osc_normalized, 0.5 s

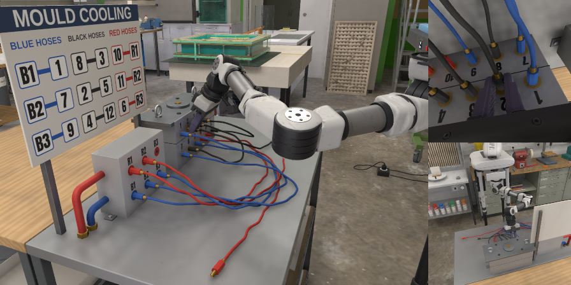R 870 -21 123, 49 1 -87, 0 100 1, 15. Base. Camera 424 891 489, 35 -85 -38, -93 -38 -2

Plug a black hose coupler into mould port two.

[0.078, 0.003, 0.000, 0.000, 0.000, 0.000, 0.99, 0.000, 0.000, 0.000]
